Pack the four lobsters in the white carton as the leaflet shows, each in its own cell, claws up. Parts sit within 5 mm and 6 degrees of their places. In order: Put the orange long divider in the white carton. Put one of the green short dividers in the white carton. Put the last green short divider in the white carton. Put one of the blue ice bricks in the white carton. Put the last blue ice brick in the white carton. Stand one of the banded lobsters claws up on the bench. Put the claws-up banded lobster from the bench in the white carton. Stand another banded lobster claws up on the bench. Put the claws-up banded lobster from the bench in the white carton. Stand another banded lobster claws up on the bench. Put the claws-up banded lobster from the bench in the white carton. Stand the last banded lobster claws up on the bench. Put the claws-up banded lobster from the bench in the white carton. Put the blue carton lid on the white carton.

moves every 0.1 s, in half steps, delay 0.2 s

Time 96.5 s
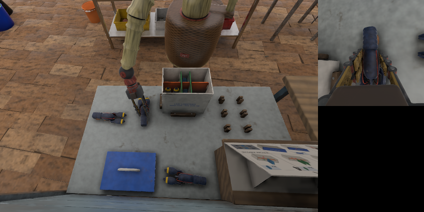C562 R468709348524584451403525494043e494564422

R503476503504498501490
R502456504510496503500
R501440508526490506500
R503436515542484508500
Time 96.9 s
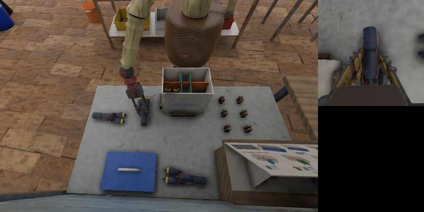C562 R468705349524585454403524494043e495560421

R501440518554480513500
R502450520558480513500
R502460527560480515500
R499464533560482518500
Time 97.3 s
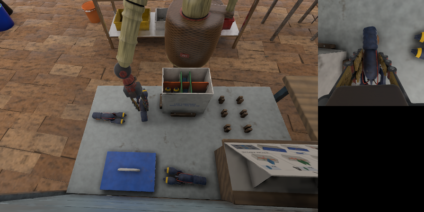C562 R468696352522596482403520490042e495547413

R499470540559482519500
R501476544559484519500
R500482551561484520500
R499486556559486522500
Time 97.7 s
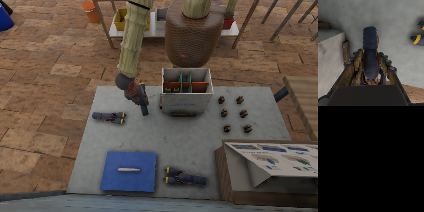C562 R468690358510597523402514484042e500543401

R500492561559486522500
R500496567559488522500
R500502567557490522500
R500504561552492521500
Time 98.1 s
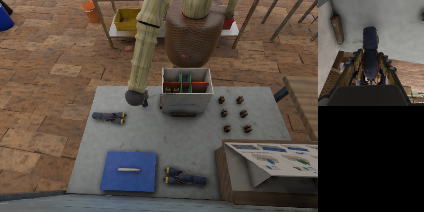C562 R468689369493580560402507479042e505552390

R501510550540492517500
R501514537530494511500
R501518524518498507500
R500520513
